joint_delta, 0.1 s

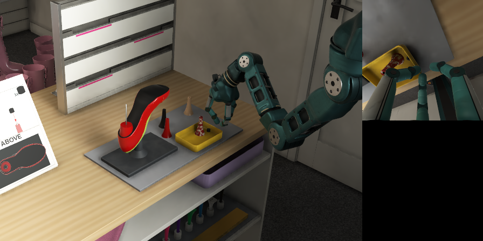R joints 38 30 97 30 -97 141, 493 -252 960, 1 -1 -100, -98 -22 -1, 17, tips 0 -13 151, 23 13 153, -9 5 150. Torso joints 702. Base. Camera -67 1321 1955, 35 -78 -52, -90 -44 5

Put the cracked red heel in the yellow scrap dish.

R530473553517462494499t500499500i500500500m500500500
